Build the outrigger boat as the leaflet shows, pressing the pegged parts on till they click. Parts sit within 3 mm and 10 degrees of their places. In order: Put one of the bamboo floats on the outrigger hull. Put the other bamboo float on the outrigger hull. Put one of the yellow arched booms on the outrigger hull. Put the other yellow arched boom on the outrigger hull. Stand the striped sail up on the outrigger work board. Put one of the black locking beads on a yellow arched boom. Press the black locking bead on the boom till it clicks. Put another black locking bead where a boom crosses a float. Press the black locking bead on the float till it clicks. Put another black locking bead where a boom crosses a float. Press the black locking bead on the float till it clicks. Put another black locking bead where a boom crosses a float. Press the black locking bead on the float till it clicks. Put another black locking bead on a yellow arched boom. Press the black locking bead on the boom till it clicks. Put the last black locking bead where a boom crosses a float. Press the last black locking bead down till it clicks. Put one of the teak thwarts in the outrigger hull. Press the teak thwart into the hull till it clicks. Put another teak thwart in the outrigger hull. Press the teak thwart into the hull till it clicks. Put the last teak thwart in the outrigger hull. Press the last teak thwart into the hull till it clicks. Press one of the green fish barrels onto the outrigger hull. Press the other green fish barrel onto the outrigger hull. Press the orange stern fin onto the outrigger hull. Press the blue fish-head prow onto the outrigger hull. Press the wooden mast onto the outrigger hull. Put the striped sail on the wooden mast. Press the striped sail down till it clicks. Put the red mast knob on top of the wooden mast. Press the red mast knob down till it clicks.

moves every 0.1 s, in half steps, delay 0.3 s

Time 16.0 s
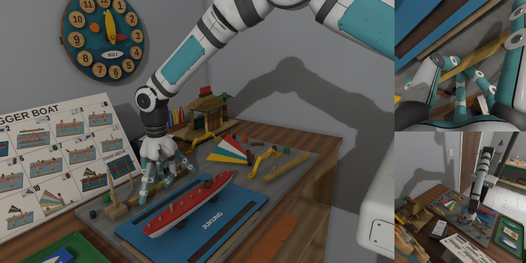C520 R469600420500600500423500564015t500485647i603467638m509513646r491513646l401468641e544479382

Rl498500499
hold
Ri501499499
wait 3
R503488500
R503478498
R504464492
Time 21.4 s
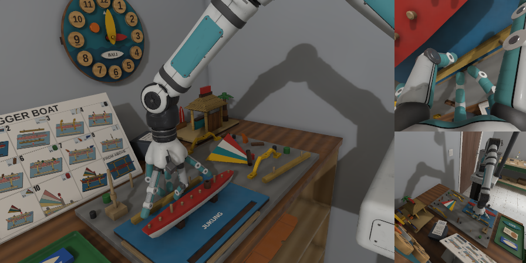C520 R477594399499600500426500567029t500478647i610465632m513518647r487518647l388463630e551467372

R583458533500504500500
R591476537500504500500
R595488539500504500500
R596496540499506498500
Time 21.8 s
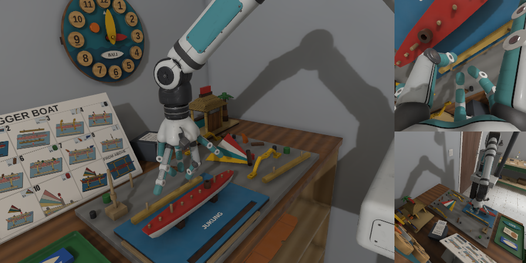C520 R487581403499600500427499568029t500477647i610465632m513518646r487518647l388463629e561459370

R596498540499506498500
R596498538500504500500
R596498538502504499500
R597498539502506499500
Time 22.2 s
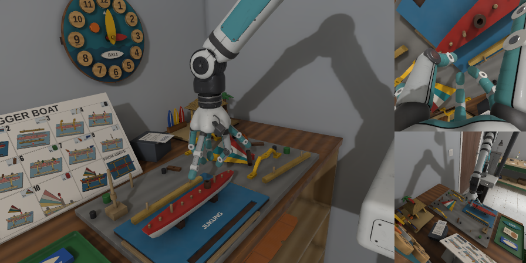C520 R508579412499600500430500571029t500477647i610465632m513518646r487518647l388463629e574452371

R596498540500506497500
R595500539499506498500
R596500538500504500500
R596502538502504499500
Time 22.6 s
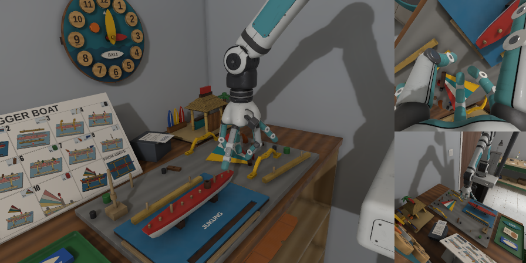C520 R529579420499600500432500574029t500477647i610465632m513518646r487518647l388463629e585448371

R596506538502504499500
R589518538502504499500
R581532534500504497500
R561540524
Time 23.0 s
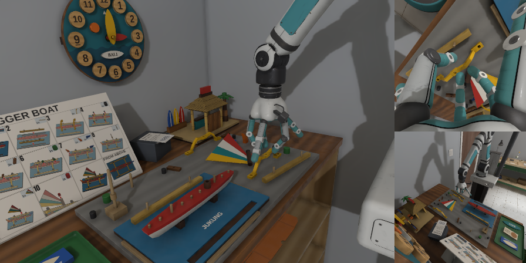C520 R549580428499600500435500576029t500477647i610465632m513518646r487518647l388463629e593446371

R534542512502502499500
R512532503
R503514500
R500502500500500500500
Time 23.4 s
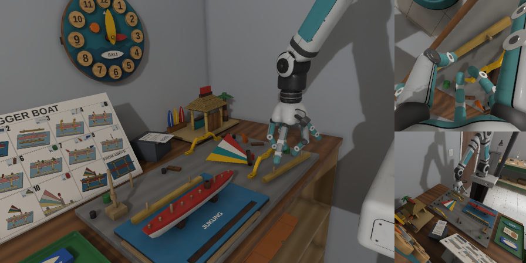C520 R565587435500600500437500577029t500477647i610465632m513518646r487518647l388463629e596447375

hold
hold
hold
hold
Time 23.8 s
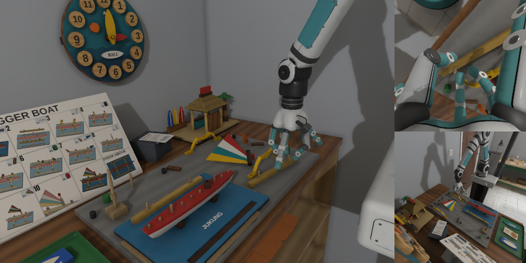C520 R565591435500600500437500578029t500477647i610465632m513518646r487518647l388463629e594448379

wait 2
R489484498507500510500t500502499r501499499
R478474497515500516500t500505498i502499498m498497499r503497498l502501502
R475492494516500518500t500501500i503499497m500499500r501499500l499500500
R478516494512500516500t500501500m499499500r501499500
R488516497506500508500t500498501m500500501r499501501
hold
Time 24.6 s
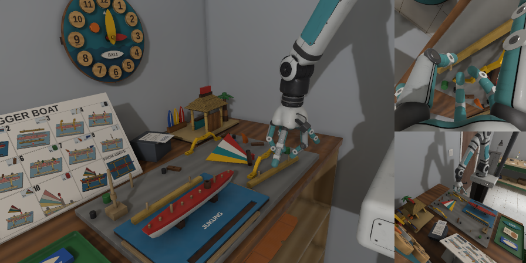C520 R562588435494600505437492577027t500479646i610465632m513518646r488517646l388463630e596447374

Ri504499496
hold
R503502500
R503518500
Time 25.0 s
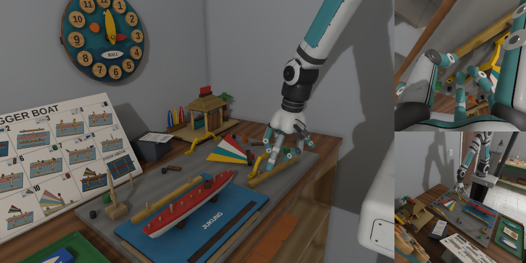C520 R559590434487599511438483577026t500479647i610465632m512517647r488517646l388464630e596447374

R503536500i504498496
R502540499
R502534499
R502520499i501500499
hold
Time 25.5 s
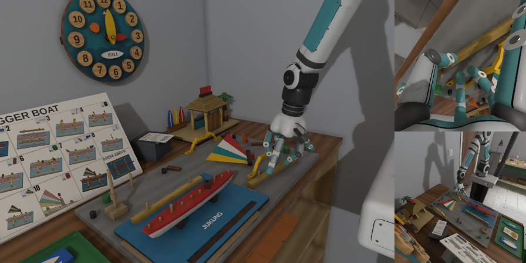C520 R559594435487599511438483577026t500479647i610465632m512517647r488517646l388464630e594448378

hold
Rt500503500m498496499r502497500
Rt500504500m497495499r503496500
R501500502501500502500i502499498m497496500
